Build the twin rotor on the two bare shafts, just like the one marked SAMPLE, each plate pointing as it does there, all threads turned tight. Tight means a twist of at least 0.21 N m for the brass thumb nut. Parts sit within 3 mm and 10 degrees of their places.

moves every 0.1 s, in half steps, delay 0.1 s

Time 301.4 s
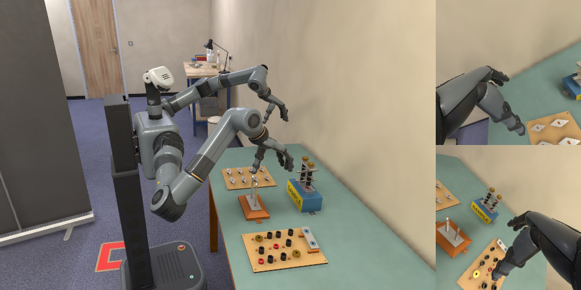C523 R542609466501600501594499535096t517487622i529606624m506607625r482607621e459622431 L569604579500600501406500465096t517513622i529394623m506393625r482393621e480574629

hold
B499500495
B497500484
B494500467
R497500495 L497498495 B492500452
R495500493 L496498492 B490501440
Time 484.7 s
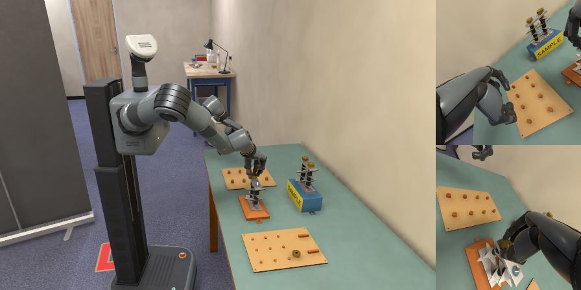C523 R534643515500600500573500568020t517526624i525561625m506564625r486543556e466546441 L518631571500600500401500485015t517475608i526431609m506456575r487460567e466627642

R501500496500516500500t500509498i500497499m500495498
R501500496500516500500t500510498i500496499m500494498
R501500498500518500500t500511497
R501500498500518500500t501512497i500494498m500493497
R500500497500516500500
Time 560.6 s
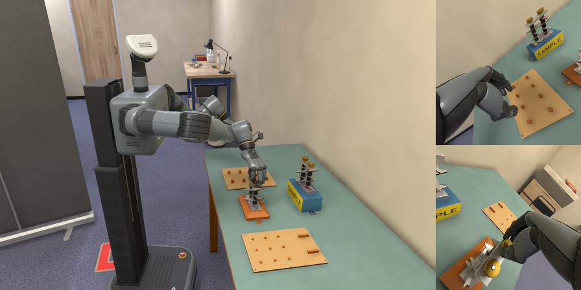C523 R537643500500600500542500409020t517526624i525562624m506564625r486543556e480565449 L519631571500600500401500485033t517477624i526428624m506428624r487460567e466627642

Rt500499500i500502500m500503500 Lt500502500r500500501
Rt500500499i500503500m500503500 Lr500500501
R498500499502492501500t499499500i500504500m500504500
R500498500500456500500t499497499i501507500m500505500r500499504
R501492498500422500500r500499505e457482454
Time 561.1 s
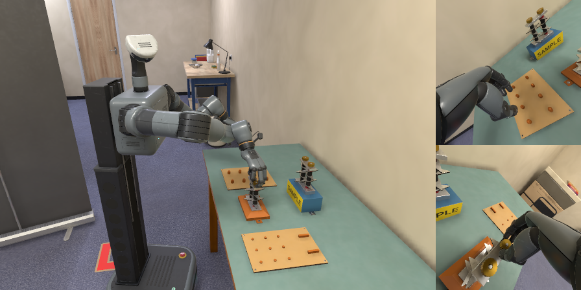C523 R537643500500600500549500413028t517523624i525566624m506569625r487542556e478565446 L519631571500600500401500485033t517478623i526429624m506429624r487460567e466627642

R498474493503438500500r500500507e451476452
R499460486507472498500t501500500r500499506e457476462 L499500494
R502470476517482496500r500499505e445486454 L509502471500498500500
R504488467525478495500e431494448 L517506444500496500500
R504506457528476495500t500501500 L522508417500494500500e564488439
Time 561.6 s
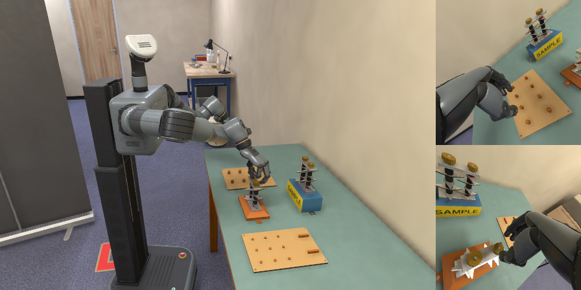C523 R537636497501600509580504440034t517521623i526571624m506572625r487540566e464560433 L520631567500600500401500483033t517478623i526429624m506429624r487460567e471627636

R503514456528476495500 L526510400500492500500e578466437
R502520460529476493500 L527510395500494500500e576460430
R503522468529476493500 L526510400500494500500e561468420
R503526471528476495500 L528510401498492499500e545480410
R501530470528474495500 L527512398497492500500e534486406
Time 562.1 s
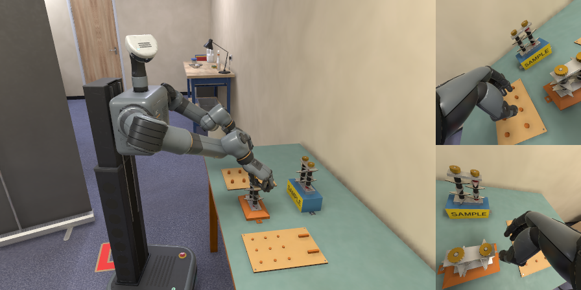C523 R538641488501594535592513462033t517522623i526571624m506572625r487540566e447562424 L527634540500600501403500477033t517478623i526429624m506429624r487460567e489619615

R501532470528474495500 L527512398497494500500
R503530474528476495500 L526510402498494499500
R502526481524482496500 L519508427
R501520486518486497500 L511504455497498500500
R500516490514488496500 L509504471497498500500e505486473
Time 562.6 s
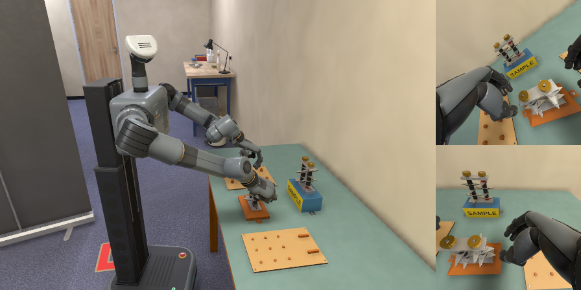C523 R538648482494582556598516486033t517522623i526571624m506572625r487540566e445563423 L534637516500600501404500472033t517478623i526429624m506429624r487460567e493615594

R502514491514488496500 L506502477e508480481
R502518488514488499500 L503502484e505488491
R500516490513488497500 L502500494
R498510496510492498500
hold
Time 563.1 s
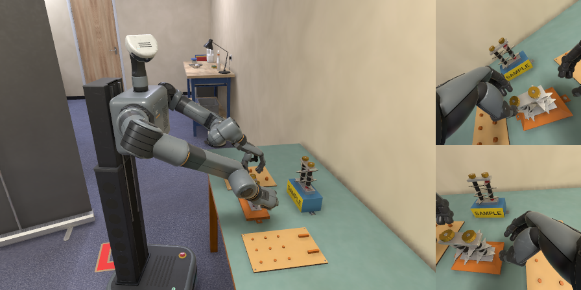C523 R539652480490575566599514498033t517522623i526571624m506572625r487540566e446567423 L535638512500600500404500471033t517478623i526429624m506429624r487460567e494612591

R499498502500498500500
hold
hold
hold
Rt500496501i501505502m500496497
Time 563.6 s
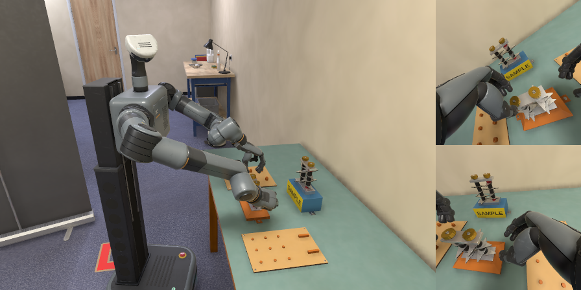C523 R539652480490574566599514500033t517522623i526571624m506572625r487540566e446567423 L535637512500600500404500471033t517478623i526429624m506429624r487460567e494612591

Rt500486502i502516503m500483487
Rt500474500i503525501m500474469
Rt500472498i502525498m500477461
Rt500478497i502519497m500489469
Rm500498481
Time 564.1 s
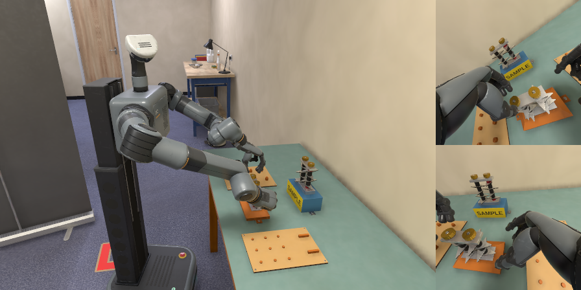C523 R539652480490574566599514500060t517495624i528599626m506544589r487540566e446567423 L535637512500600500404500471033t517478623i526429624m506429624r487460567e494612591

Rm500500491
Rm500500495
R500502503t500502501i500497501 L500502500
R498518512t500507502i499492501 L500512500e505492507
R498534519t500511502i499489501 L500524500e510486513
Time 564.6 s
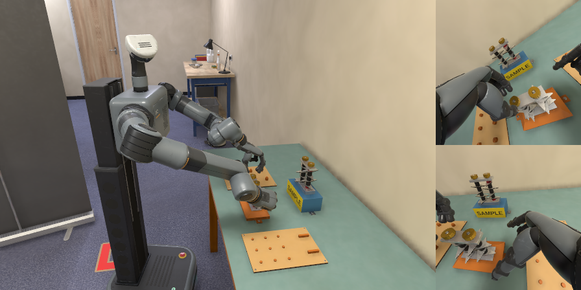C523 R539653480490574566599514500068t517488622i529602625m506544575r487540566e447568423 L535638512500600500404500471033t517478623i526429624m506429624r487460567e494612592

R498544524t500513501i499490500 L499526502e505494509
R497548526 L499522502
R497544523i499494499 L500514500
R496538520t500505498i499491499 L500504500
R497522513t500509499i499490499
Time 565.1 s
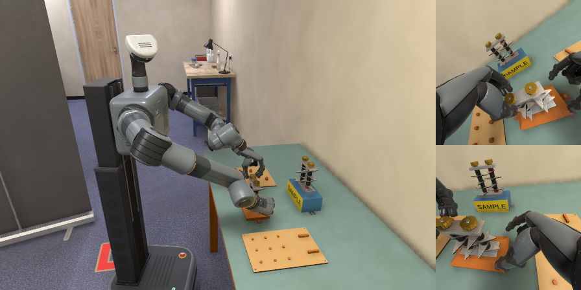C523 R538665487489574566599514500047t517503624i527588625m506544575r487540566e454571426 L535643512500600500404500471033t517478623i526429624m506429624r487460567e495611593

Rt500511500i499489500
Rt500512500i499488500
Rt500510500i499488500
Rt500508500i499489500
Rt500507500i500495500
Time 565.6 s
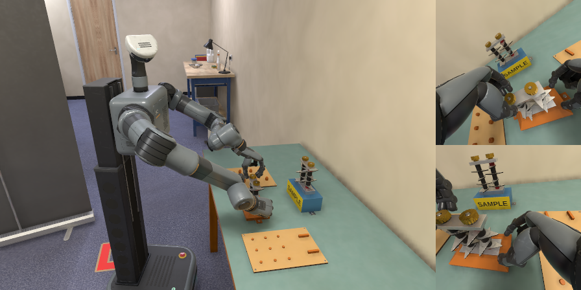C523 R538666488490574566599514500022t517518623i526570625m506544575r487540566e455571426 L535643512500600500404500471033t517478623i526429624m506429624r487460567e495612593

Rt500509500i500496500
Rt500503499i499494498m500500499
Rt500499500i500499500
Rt500503500 Lt500499500
R501504511t500510498i499493498 L500500500500502500500t500494500i500505500m500506500
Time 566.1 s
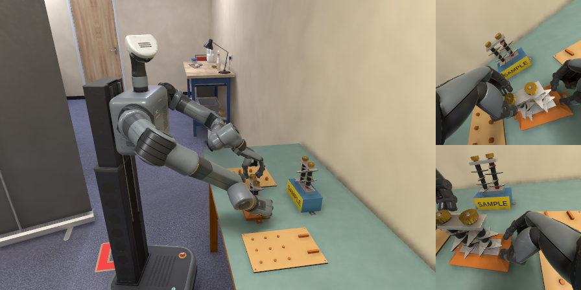C523 R538666488490574566599514500013t517524623i525563624m506544574r487540566e455571426 L535643512500600500404500471033t517478623i526429624m506429624r487460567e495611593

R500508526t502523494i498479492m500500497r500500497 L500500500500504500500t500493500i499507500m500507500
R500506526t500499500i500501500m500500501r500500501 L502500501500504500500t500490498i500504499m500504499r500500499
Rt500504500i500498500m500500499r500500499 Lt502479493i499509497m500509496r500500497
Rt499490503i501513504m500500502r500500502 Lt504468486i499514495m500514493
Lt504468486i499516495m500515493r500500497
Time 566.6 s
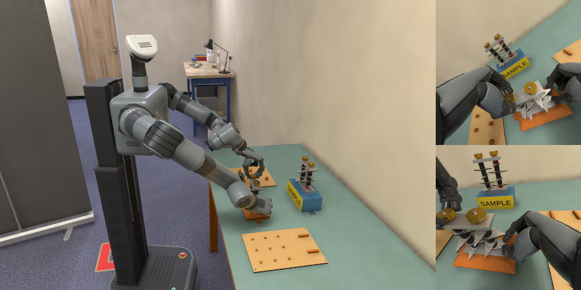C523 R537668492489574566599514500000t517534622i524557623m506544574r487540566e460567430 L535644512500600500404500473020t517470622i525434624m506434624r487460565e495611594

Li499517495m500516494r500500497
Lt504470487m500517493r500500497
Lr500500497
Lm500516493r500500497
R499504507
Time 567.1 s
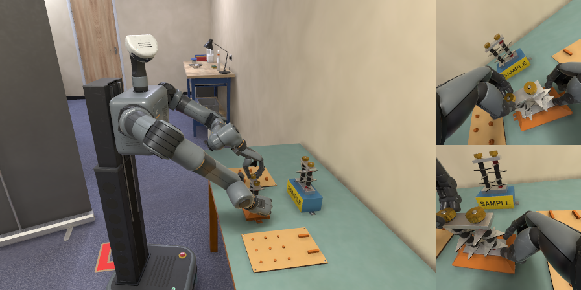C523 R537668492489574566599514500009t517528623i525564625m506544575r487540567e460567430 L535643512500600500404500473018t517469622i525435624m506435624r487460560e495611594

R499510517 Lr500499498
R500512516 L499498502500528500500
R501516506 L499500502500572500500
R499516502 L499498502500598500500m500515494r500499498e509478593
R497516500 L499498502498606499500
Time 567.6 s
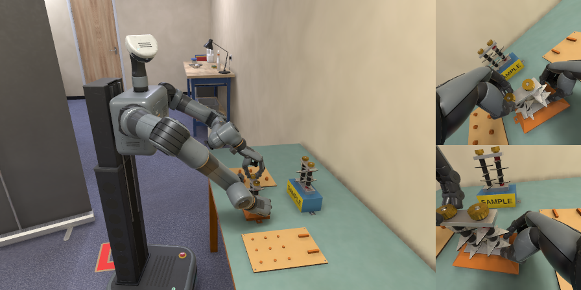C523 R537671494490574566599514500010t518528624i525564625m506544575r487540567e464567432 L535644512500600501400500508018t517469623i525435624m506435624r487459558e496609606

R497518500 L499500502497606500500
Rt498501500 L500500500499606502500e502464564
Ri500501501 L500498500499606502500t504471488r500499500
Rt498504499i500499500 L500498500497602500500
Rt499508498i500495499m500500497r500500498 L503500500497596500500
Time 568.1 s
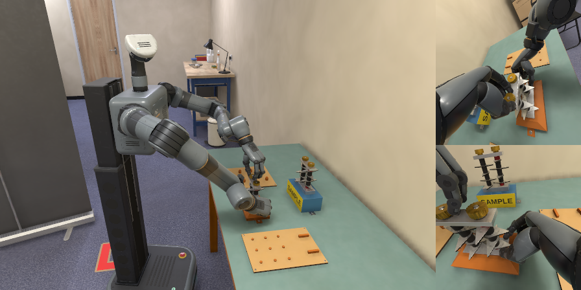C523 R538671494490574566599514500010t518527624i525563624m506544575r487540567e464568432 L535644513500600501452499588018t517469622i525435624m506434624r486457556e497599620

Rt499510498i499494498r500500497 L503500500499596502500
Rt499509498i500495498m500500497 L501498498500598500500
Ri500498499m500500497r500500497 L501498498500602500500
Rt497506499m500500497r500500497 L501498498499606502500t501471488i499515495m500513494
Rm500500497 L501498498499608502500
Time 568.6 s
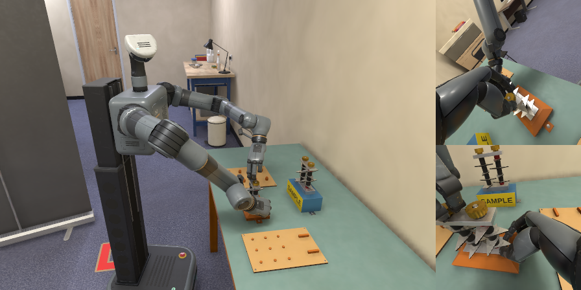C523 R537671494490574566599514500005t520530623i525558623m506544571r487540563e464568432 L535644513501600500542499591018t520469623i525434624m506436624r486457556e502594606

Rm500500497r500500497 L501498498500594500500
Ri500501501m500500497 L501498498500554500500t499472489m500512495
Rt497505499i500502501m500500497r500501498
Rt497504499i500503501m500500499
Rt497503499i500504501m500500501r500501501
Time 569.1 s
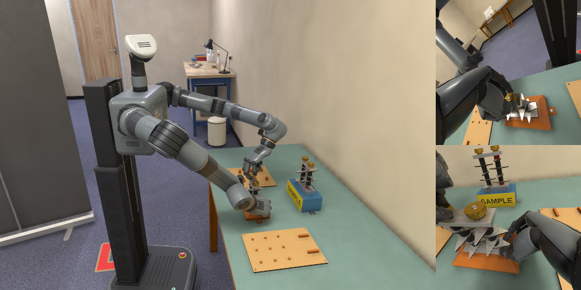C523 R537671494490574567599514500005t520529624i524557623m506544566r487541559e464568432 L535644513500600499583500556018t520469623i525434624m506436624r486457556e502592591

Rt497502500i500505502m500500503r500500502 Lt498481494i499510497m500508497
Rm500500504r500500503 L502498501502498501500t499496499i500502499m500502499
Rr500500503 Lt500501500i500499500m500499500
Rm500500502 L502500501501498498500i500498500m500498500
Rm500500502 L502500501501486498500t500500499i500497500m500498500
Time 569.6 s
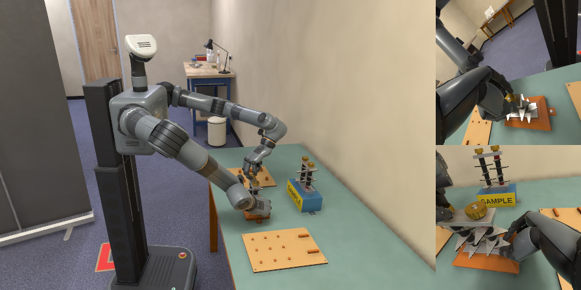C523 R537671494490574567599514500005t520530624i525559623m506544570r487541562e464568432 L535643513499600500582501557022t520473624i525434624m506435624r486457556e502592592

Rt497501500r500500501 L503502500500452500500t500500499i500496500m500497500
Rm500500502r500499501 L503502500500422500500t500504499i500495500m500495500r500501502e499514590
Ri501504501r500499502 L503502503500408500500t498504500i500497500r500501505
L502502501500406500500r500501505
Rm500500501 L500504500499406502500t498501501i500500501r500501505
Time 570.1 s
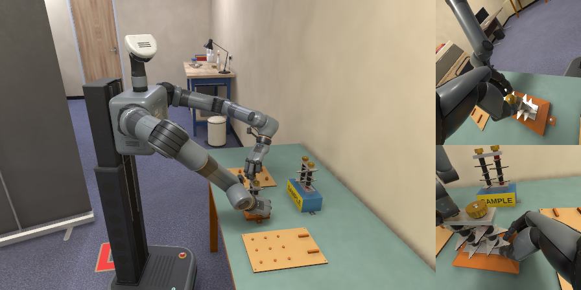C523 R537671494490574566599514500005t520530624i525559624m506544572r487540564e464568432 L535643513501600501536499593032t519478623i526429624m506429624r487458560e501594612

L498502499499418502500r500501505
Ri500504501 L501502498497452500500r500501505
Lt499500500
hold
L503502500
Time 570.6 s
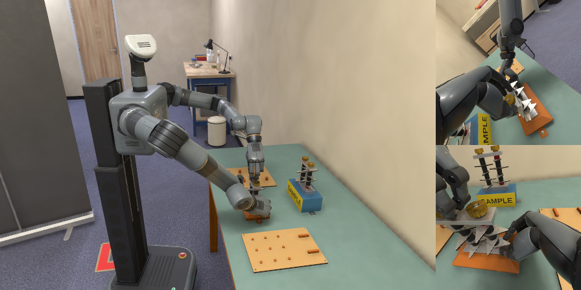C523 R537671494490574566599514500006t520530624i525560624m506544573r487540565e464568432 L534643513500600500490500599033t517478624i526429625m506429624r487459566e499595619

Lt500496500i500505500m500503501
L506504502493502499500t500490500i499511500m500509501
L509506505486504499500t500488500i499507499m500511500
Lt500495500i499507500m500506500
Lt501492497i499507498m500505497
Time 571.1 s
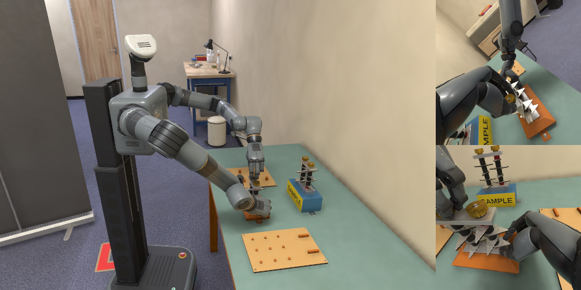C523 R537671494490574566599514500005t520530624i525560624m506544573r487540565e464568432 L535644513501600493492507599021t517472624i525435625m506434626r487459567e498597622

Lt502479492i499514495m500511494r500500497
Lt504467486i498519492m500517491
Lt504466485i498519493m500517492r500500497
Lt504466485m500517492r500500497
Lm500518492r500500497
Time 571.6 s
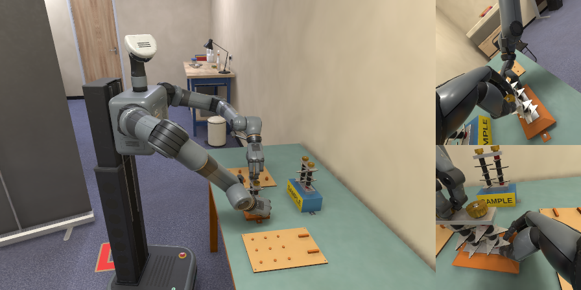C523 R537671494490574567599514500005t520530624i525560624m506544573r487540565e464568432 L535644513501600493492507599018t517470623i525438625m506435625r487459563e498597622

Lr500500497
hold
L506502502500504500500t504468486i499517493m500518492r500500497
L507502501500514500500t504469487m500517492
L507502501500524500500
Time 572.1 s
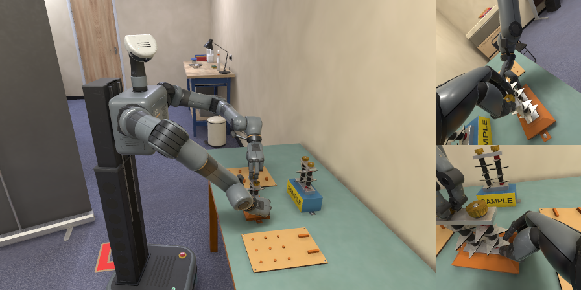C523 R537671494490574567599514500005t520530624i525560624m506544573r487540565e464568432 L535644513501600493497507600017t517470623i525438625m506435625r487459559e498597621

L507502501500530500500t503470488i499516494r500499498
L507502501500534500500
L506500499500536500500
L506500499500536500500t500470487i499517494r500499499
L506502499500536500500
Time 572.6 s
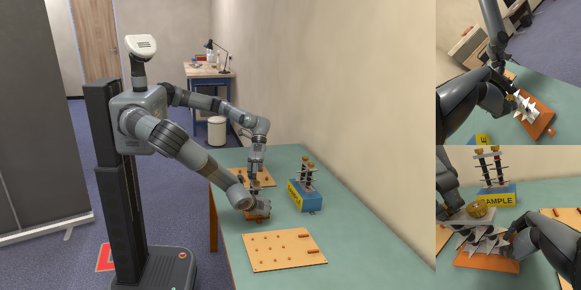C523 R537671494490574567599514500006t520530624i525560624m506544573r487540565e464568432 L535644513499600493527507596017t521470623i525438625m506436624r487458557e500597615

L506500499500536500500
L507500498500536500500t497470487e509490461
L505500497500536500500
L505500497500536500500
L505500497500536500500
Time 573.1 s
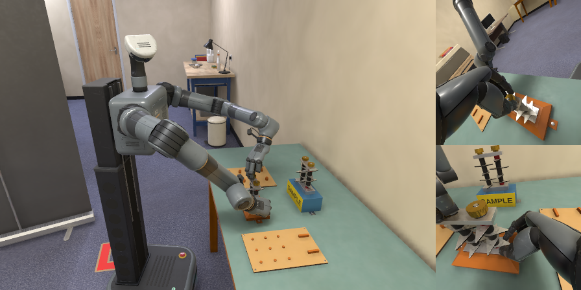C523 R537671494490574566599514500006t520530624i525560624m506544573r487540565e464568432 L535644514496600494556507583017t521469623i525438625m506436624r486458556e501595605

L505500497500536500500
L504500495500536500500t495470487
L504500495500538500500
L504500495500534500500
L502500494500520500500
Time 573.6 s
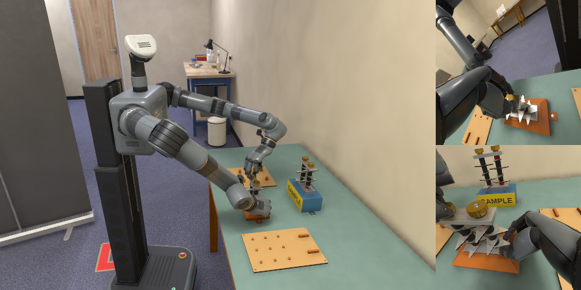C523 R537671494490574566599514500006t520530624i525560624m506544573r487540565e464568432 L535644514495600496577507563017t520470623i525438625m506435624r486458556e502594595

hold
L504502495
Lt495470487i499516494
hold
L502502494501502498500t497480493i499511496m500511496
L501500496504498493500t499495499i500503499m500503499
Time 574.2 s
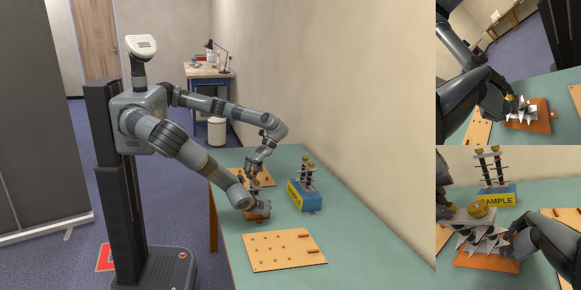C523 R537671494490574566599514500006t520530624i525560624m506544573r487540565e464568432 L535644514495600496580506559017t519470623i525438625m506435624r486458556e502593592

L501500496506498489500t501500500i500499500m500499500
L500500497505500494500t500501500i500498500m500498500
L503500497503492497500t500501499i500498500m500498500e503492513
L503500497500464500500t499501499i500497500m500497500
L501500498500440500500t498505500i501492500m500494500r500501503
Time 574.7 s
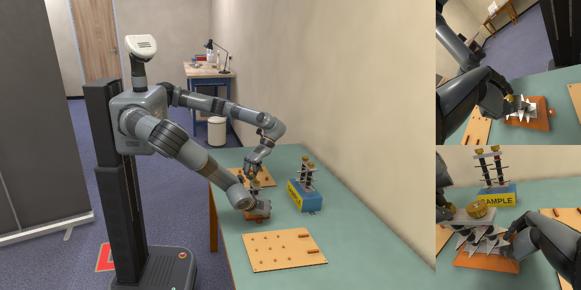C523 R537671494490574567599514500006t520530624i525560624m506544573r487540565e464568432 L535643513501600500576499565023t520474623i525435625m506433624r486458556e503592598

L502502501500432500500t497505500m500496500r500501505
L502502501499440502500t497504500r500500506
L501502498499466502500t498501500i500499500r500501506
L501502498r500501505
Lr500501504
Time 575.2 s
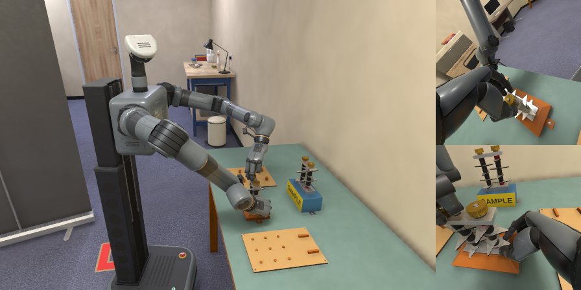C523 R537671494490574566599514500006t520530624i525560624m506544573r487540565e464568432 L535643513500600500538500593034t517479623i526428625m506429625r487459563e501594610

hold
hold
hold
L506504499
L507506501
hold
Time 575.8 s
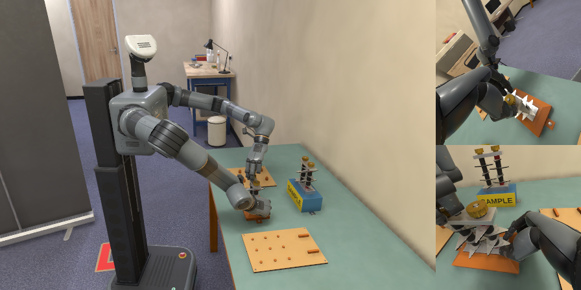C523 R537671494490574566599514500006t520530624i525560624m506544573r487540565e464568432 L535643513500600500538500593033t517478623i526429625m506429625r487459566e501594610

hold
L503502500499500502500i500501500
L504502501493502505500t500495500i499506500m500506500
L509504502488504505500t500489500i499511500m500512500
Lt500489500i499508500
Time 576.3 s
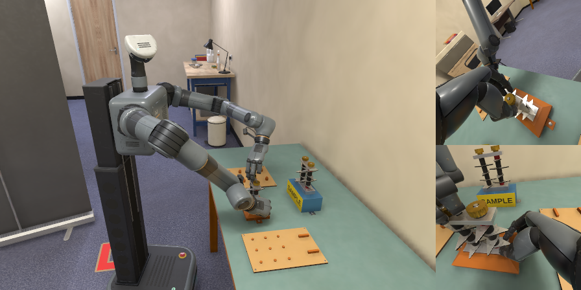C523 R537671494490574567599514500006t520530624i525560624m506544573r487540565e464568432 L535644513498600497539504592028t517476623i525432625m506431625r487459566e501596610

L504502501496500502500t500497501i500501500m500501500
L504504501t501493498i500506498m500504497
Lt502479492i499512495m500510494r500500497
Lt504468485i498519492m500517491
Lt504468486r500500497
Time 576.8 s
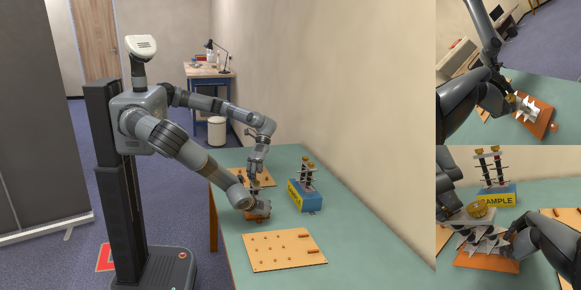C523 R537671494490574566599514500006t520530624i525560624m506544573r487540565e464568432 L536644513497600493539507592019t517471623i525435625m506435624r487459565e501597611

Lt504467486i498521493m500518492r500500497
hold
Lr500500497
L506502499500502500500e501492498
L506502499500514500500t505467485r500500497
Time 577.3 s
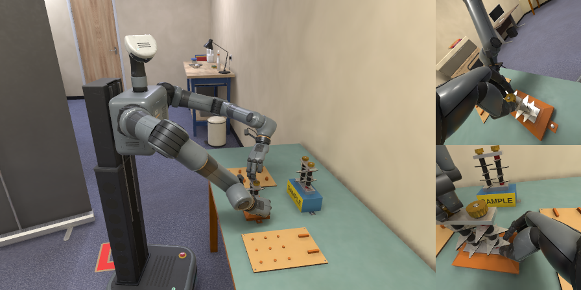C523 R537671494490574566599514500006t520530624i525560624m506544573r487540565e464568432 L536644513497600493540507591018t516470623i525436625m506436624r487459560e501596610

L506502499500526500500
L506502499500532500500
L503502500500536500500r500499498
L503502500500536500500
L503502500500538500500
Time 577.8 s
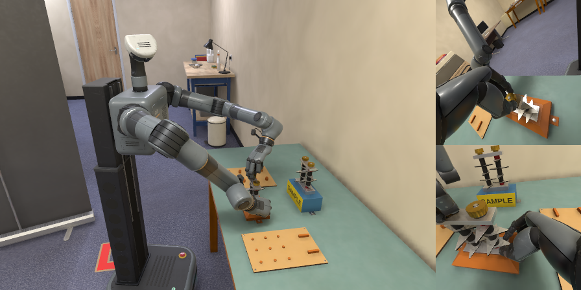C523 R537671494490574567599514500006t520530624i525560624m506544573r487540565e464568432 L536644513496600494564507576017t521470623i525435625m506438624r487459557e502595600

L503502500500538500500t499468486m500515494r500498499
L502502501502536501500
L502502501502522501500t495468486m500513494r500499500
L503502503500510500500
L502502504t493470487m500512494
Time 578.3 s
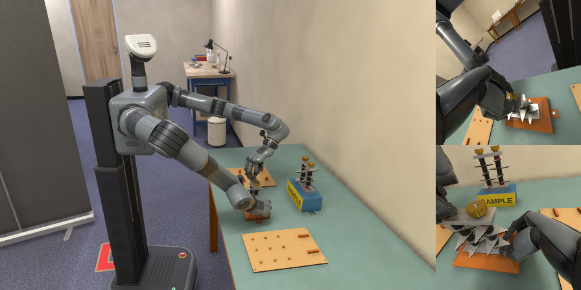C523 R537671494490574567599514500006t520530624i525560624m506544573r487540565e464568432 L536644513494600495580507559017t524470623i525434625m506439624r486457556e502592590

hold
L502502504501502498500t497478492i499516495m500509496
L499500504505500494500t497492498i500506499m500503499
L497498503509498489500t500501500i500499500m500499500
L499500504506498492500t500501500i500499500m500499500
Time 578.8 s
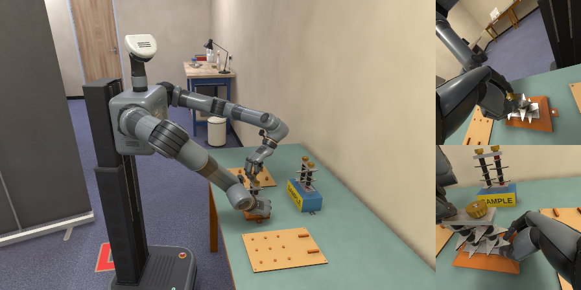C523 R537671494490574567599514500006t520530624i525560624m506544573r487540565e464568432 L536644513499600498580502560019t524471623i525433626m506438624r486457556e502592592

Lt500501500i500498500m500498500
Lt500501500i500497500m500499500
L503502503502492501500t499505500i501495500m500495499r500501501
L502500501503454500500t496506500i500496499m500493499r500501505e503502557
L502498501501414498500t494505500m500493499
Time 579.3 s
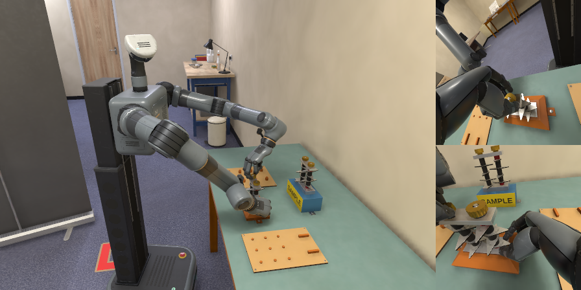C523 R537671494490574567599514500006t520530624i525560624m506544573r487540565e464568432 L536643513500600501570499572030t523476623i526428625m506431624r487458558e502592598

L500498503500396500500m500497500r500501505
L500500500499394502500t496501501r500501505
L500500497499400502500i500501500r500501505
L498498496497406500500t499500500r500501504e486508551
L498498496497408500500
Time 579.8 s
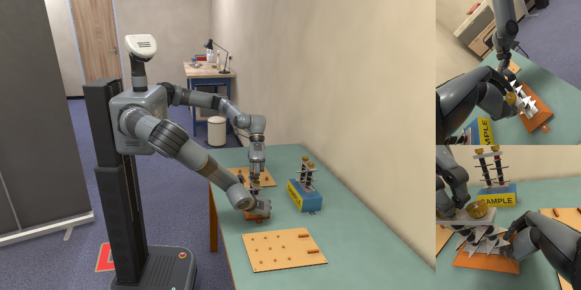C523 R537671494490574567599514500006t520530624i525560624m506544573r487540565e464568432 L535643514500600501483499599034t517478624i526428625m506428624r487459566e499594620

L498500496497408500500
L501500496498404499500
L501498496500398500500
L502496494500392500500
L502498494501390498500
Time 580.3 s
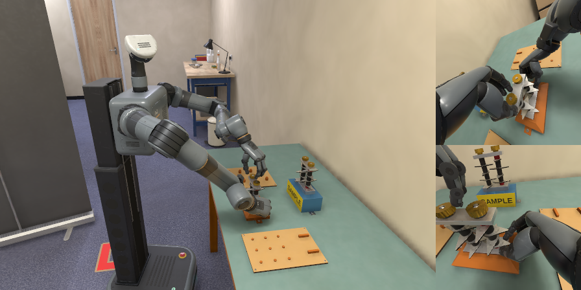C523 R537671494490574566599514500006t520530624i525560624m506544573r487540565e464568432 L535642513499600500411499545034t517478623i526429625m506428624r487460567e498602614

L504496493501402498500
L504484485501440498500
L506478477501470498500
L507486472500474500500
L507498469500468500500
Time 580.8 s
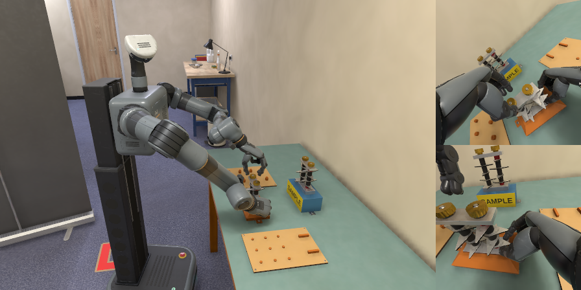C523 R537671494490574566599514500006t520530624i525560624m506544573r487540565e464568432 L536638509500600500400500491034t517478623i526429625m506428624r487460567e499604596

L507502469502466501500e497488438
L507502469502466501500e499476442
L507504469500466500500e499470442
L507504472501468498500e498468446
L506502477501474498500e497468456
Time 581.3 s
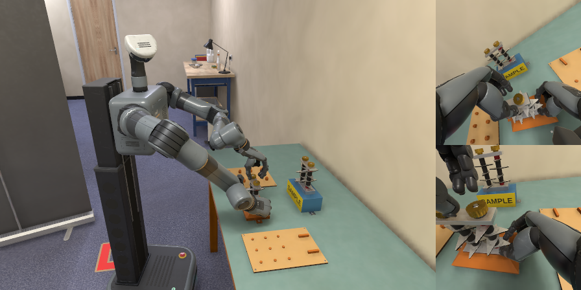C523 R537671494490574566599514500006t520530624i525560624m506544573r487540565e464568432 L537638500500600500408500460034t517478623i526429625m506428624r487460567e498598580

L504504483500482500500e499472470
L504514493e500484487
L504522498500498500500e501492498
L504526501e502494501
L503522500e502496501
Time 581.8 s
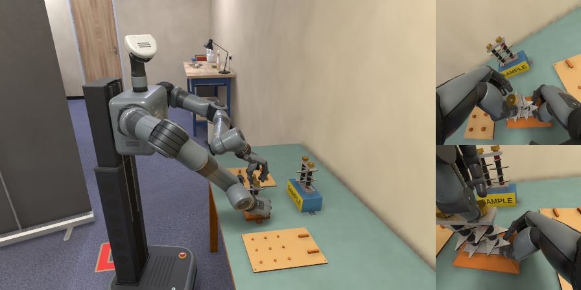C523 R537671494490574566599514500006t520530624i525560624m506544573r487540565e464568432 L537642498500600500412501452034t517478623i526429625m506428624r487460567e498594576

L503512500
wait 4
L501502498
hold
hold
L503500500499502502500i500501500
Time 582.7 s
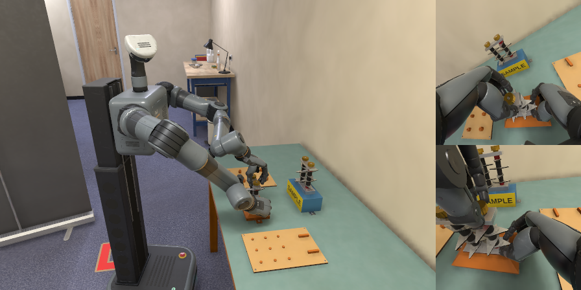C523 R537671494490574567599514500006t520530624i525560624m506544573r487540565e464568432 L537643498500600500412500452034t517478623i526429625m506428624r487460567e498594576

L504500501499504502500t499494500i500505500m500506500e506486508
Lt499490500m500510500
Li500505500
Lt500496500i499505500m500499500
Lt501495498i500504499m500503498
